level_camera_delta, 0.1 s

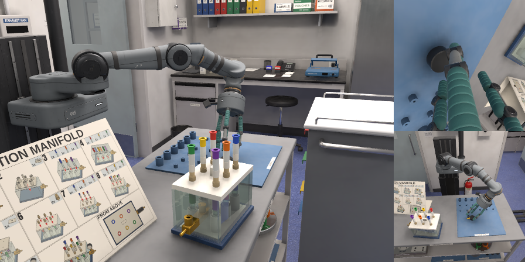R 91 445 1126, -15 84 -52, 72 -27 -64, 64. Base. Camera 509, -1 31 95, 100 3 0

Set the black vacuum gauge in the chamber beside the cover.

R500511500500500500500
